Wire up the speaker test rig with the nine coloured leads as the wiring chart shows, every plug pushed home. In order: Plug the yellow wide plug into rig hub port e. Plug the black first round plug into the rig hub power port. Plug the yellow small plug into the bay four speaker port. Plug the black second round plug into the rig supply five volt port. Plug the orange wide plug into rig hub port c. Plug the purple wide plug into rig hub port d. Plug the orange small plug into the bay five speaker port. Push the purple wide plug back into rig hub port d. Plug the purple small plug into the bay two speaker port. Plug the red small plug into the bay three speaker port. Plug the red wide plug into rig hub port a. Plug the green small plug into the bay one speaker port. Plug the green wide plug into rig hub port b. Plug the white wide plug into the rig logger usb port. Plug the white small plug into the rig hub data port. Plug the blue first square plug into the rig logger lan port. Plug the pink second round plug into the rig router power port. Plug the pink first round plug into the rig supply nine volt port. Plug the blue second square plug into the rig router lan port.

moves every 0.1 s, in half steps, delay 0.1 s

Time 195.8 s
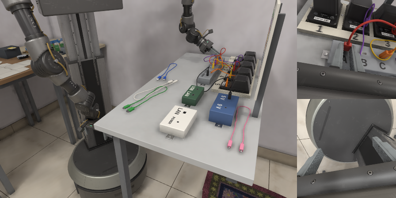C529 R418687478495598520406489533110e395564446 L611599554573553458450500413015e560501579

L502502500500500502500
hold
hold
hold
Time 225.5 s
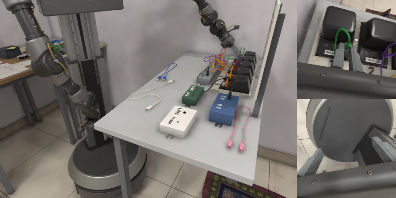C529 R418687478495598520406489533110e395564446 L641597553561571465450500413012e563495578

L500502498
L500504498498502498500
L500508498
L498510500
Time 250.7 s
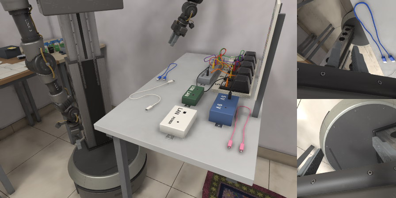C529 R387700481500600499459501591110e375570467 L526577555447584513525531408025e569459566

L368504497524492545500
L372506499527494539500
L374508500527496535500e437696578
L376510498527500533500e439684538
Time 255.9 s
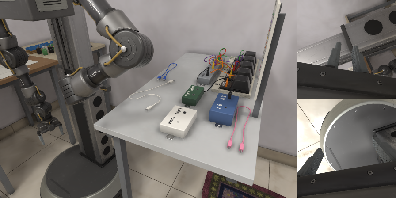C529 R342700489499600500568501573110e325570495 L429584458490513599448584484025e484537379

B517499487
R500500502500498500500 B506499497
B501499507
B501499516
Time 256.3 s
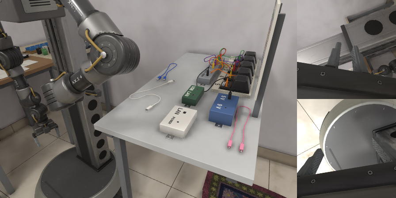C529 R339700487499600500570500572110e323570493 L427584453493513599447584485025e479537373

B502499526
L498500498 B503499535
R500500498 B504500543
B504500550
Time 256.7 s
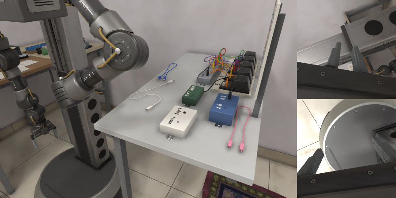C529 R337700482499600500562500579110e321570486 L427584457483513598449584480025e488537383

B505500557
B506500564
B507500570
B507500574
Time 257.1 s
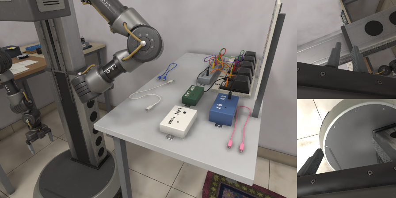C529 R335700473499600500549501587110e318570476 L428584463467513594453584472025e498537396

B508500579
L500500502 B508500582
B508500584
B508500585
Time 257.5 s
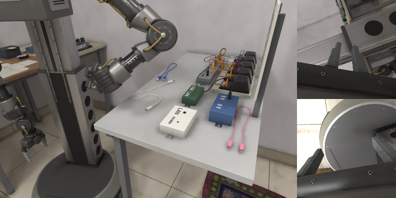C529 R335700458499600500524500597110e318570454 L427584472444513582462584460025e512537429

B508500584
B508500583
B508500581
B508500579
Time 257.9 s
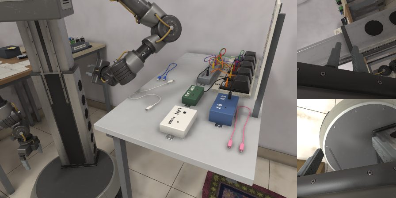C529 R337700446499600500503500600110e321570441 L424584480428513568471584453025e517537451

B507500574
B506500567
B506500561
B506500555
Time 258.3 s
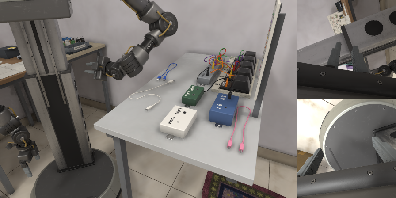C529 R343700433499600499480500598110e329570423 L420584487414513550483584448025e515537484

B505500547
B504500539
B503500530
L500500500 B502499521
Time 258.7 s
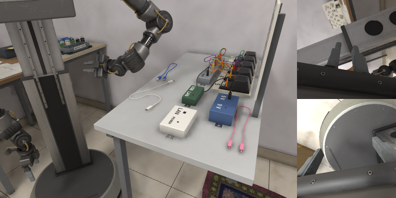C529 R347700427499600499468500595110e334570416 L417584489409513539489584446025e512537499

B502499511
hold
hold
hold
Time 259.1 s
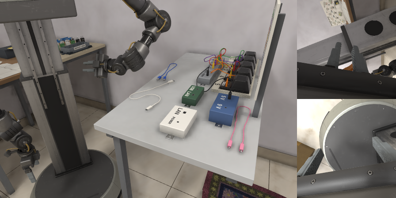C529 R348700426500600499466500594110e335570414 L416584490408513537490584446025e511537501

hold
L511508526490512500503 B500500500
L526516553478526499500e517490483
L543524576468538499500e529482469
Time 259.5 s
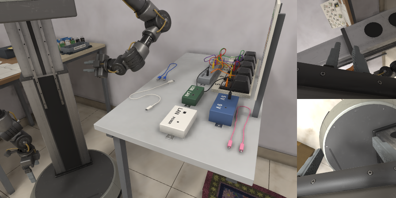C529 R348700426500600499466500594110e336569414 L418585494411516543486580442028e512536500

L555524586464546501500e531480465
L565522588464550505500e531480463
L571520587466552509500e529480461
L577516579466552511500e527480461
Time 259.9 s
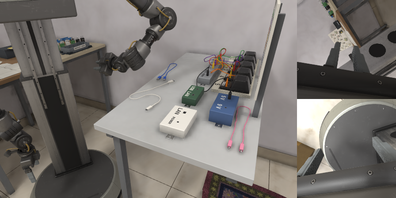C529 R348700426500600499466500594110e336569414 L430590511427527563464564432028e519532493

L583514573468554513500e527480459
L588510565469554517500e525480459
L590508557471554519500e522482457
L592504547473554519500e522478457
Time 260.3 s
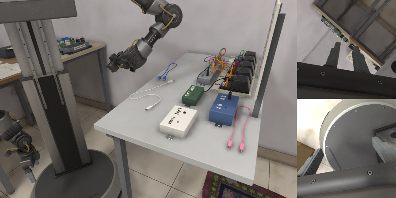C529 R348700426500600499466500594110e335570414 L447592525450535579435544438028e524528486

L595504539475556521500e519480463
L597502529477556523500e517480465
L597502519477556523500e517478475
L600502508477554523500e517476483
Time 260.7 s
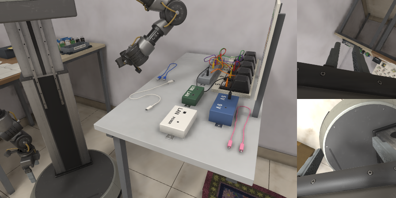C529 R348700426500600499466500594110e336569415 L465593531474544586411524461028e528523479

Re498500496 L600502498477554523500e519472483
L599502486477554523500e519468479
L597502473477556523500
L593502461477554523500
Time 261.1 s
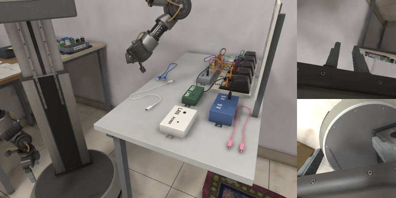C529 R348700426500600499466500594110e335570414 L485593529498555584400504494028e532517477

L594502451477554521500
L590500443477556519500
L586498435475556517500e518452495
L581496425475556517500e518448495
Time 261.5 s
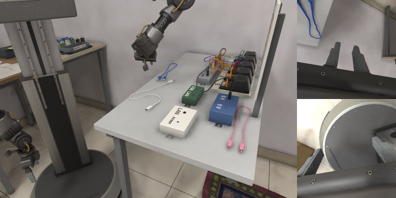C529 R348700426500600499466501594110e335570414 L503593519518568571405493532028e535508478

L577496417476556513500
L571494414478558509500
L569496412478558507500
L565506412480556503500
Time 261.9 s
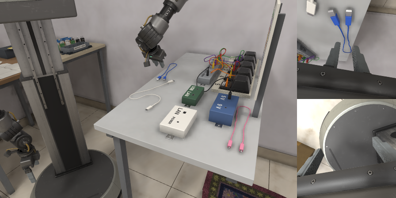C529 R348700426500600499466500594110e335570414 L515592505533579552422492562028e538501479

L559518418484550497500
L540532443490536496500
L523538469496520496500
L508528490
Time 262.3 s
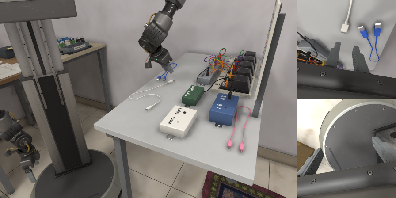C529 R348700426500600499466500594110e335570414 L526598491547582532444499583028e538499481

hold
hold
L500500500
L500500500
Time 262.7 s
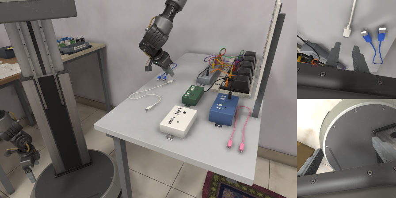C529 R348700426500600499466500594110e335570414 L526599491548582532445500584028e538500481

hold
L500512498500498498500
L502532494
L502548492498496498500
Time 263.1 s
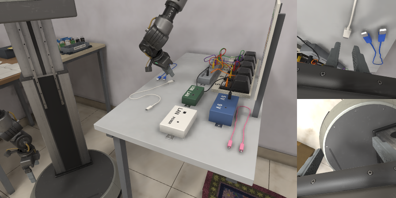C529 R348700426500600499466500594110e335570414 L527602490548582532444500583028e537502479

L502548494e494524506
L502534498e492518514
Re502498504 L500516500
L498504500
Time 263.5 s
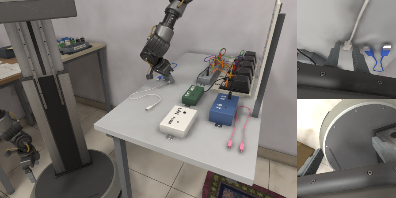C529 R348700426500600499466500594110e336569415 L527609490548582532443501582028e536506480

hold
L500500498500500502472
L500500500
L500500502500500500500
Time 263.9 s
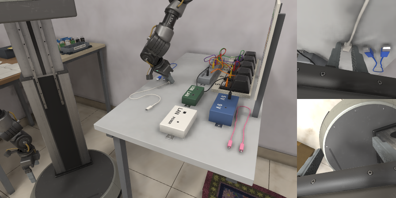C529 R348700426500600499466500594110e335570414 L527609489547582532443500582016e536505481

hold
L500500500
hold
hold
L496474500492494500500
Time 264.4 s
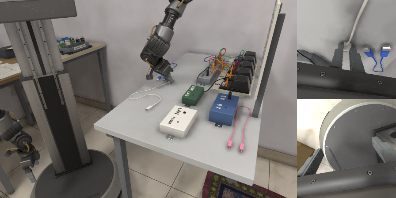C529 R348700426500600499466500594110e335570414 L527609490548582532443500582015e536505480

L490450500482486499500
L486438500470476499500
L482444497460466499500
L484452489454462498500
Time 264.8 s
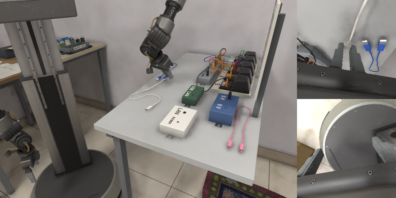C529 R348700426499600499466500594110e335570414 L525602489545585527437509577015e537498489

L487458482450460500500
L493462474450462500500
L499462468450462498500
L505464462450462498500
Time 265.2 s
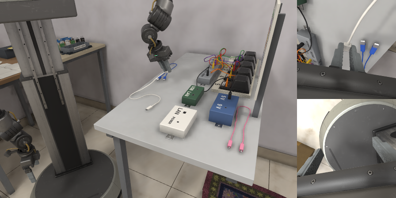C529 R348700426500600499466500594110e335570414 L523592486541591509418532547015e531478513

L511468460450462498500
L518472457450460498500
L522474457450460496500e496488506
L524476455450462496500e506502490
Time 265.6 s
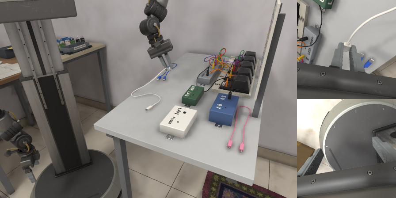C529 R348700426500600499466500594110e335570414 L525586479542590490410543511015e528473519

L526478453450462496500e509510484
Re502498504 L532480451450460498500e511520480
L534484449450460498500
L538488451452462498500
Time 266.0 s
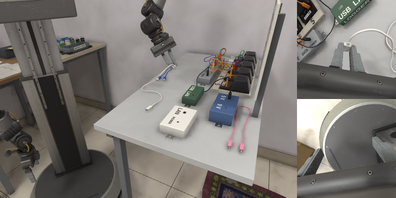C529 R348700426499600499466500594110e335569414 L530582470548583474413542473015e530475516

L540492449452462496500
L542496451452460496500
L544502452452460498500
L548510452452460498500
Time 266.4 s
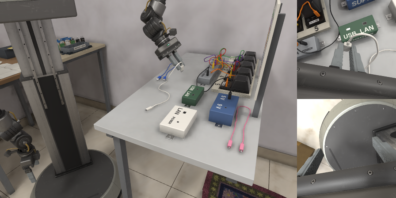C529 R348700426500600499466500594110e335570414 L537581461557574463424531443015e532483511

L550520454452462498500e501576464
Re500500500 L547534460456464496500e495586466
L545546468462466497500e489586470
L535548475474478499500e489564478
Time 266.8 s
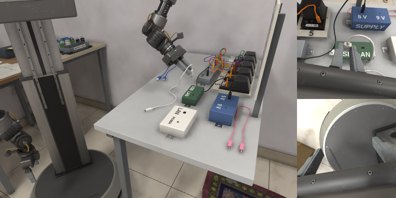C529 R348700426499600499466500594110e335570414 L548586452569559458444506417015e532501503

L522546487
L510530494498498500500
hold
hold
